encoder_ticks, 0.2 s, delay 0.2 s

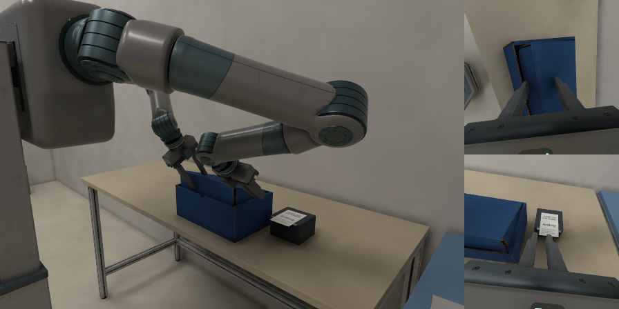R joints 69 52 -118 141 -2 -87 107, 505 -239 190, 74 0 -67, -1 -100 0, 20. L joints 89 16 -127 128 35 -80 38, 513 60 171, 53 0 -85, 85 -1 53, 61. Torso joints 878. Base. Camera -210 -812 528, 70 67 -23, 69 -72 0
2828,2634,711,3648,2027,1063,3268,20,3057,2226,598,3501,2449,1137,2482,61,878,0,0,2048

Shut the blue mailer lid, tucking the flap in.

2828,2634,711,3648,2028,1064,3268,20,3094,2250,629,3453,2616,1256,2371,64,877,0,0,2048
